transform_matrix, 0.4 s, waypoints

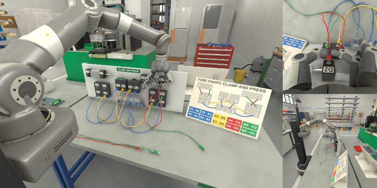R 658 -317 1032, 1 0 -100, 12 99 0, 2, tips 0 -14 158, 30 95 176, 0 11 160, -30 99 175. Base. Camera -166 -378 1392, 87 19 -45, 21 -98 -2
matrix: -0.993 0.118 0.008 0.658 0.118 0.993 0.001 -0.317 -0.007 0.002 -1.000 1.032; gripper: 0.002; thumb: 0.000 -0.014 0.158; index: 0.030 0.095 0.176; middle: 0.000 0.011 0.160; ring: -0.030 0.099 0.175
base: 0.000 0.000 0.000

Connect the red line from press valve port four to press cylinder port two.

matrix: -0.993 0.080 0.083 0.663 0.080 0.997 -0.004 -0.316 -0.083 0.003 -0.997 1.037; gripper: 0.000; thumb: 0.000 -0.001 0.150; index: 0.030 0.094 0.176; middle: 0.000 -0.010 0.147; ring: -0.030 0.098 0.175
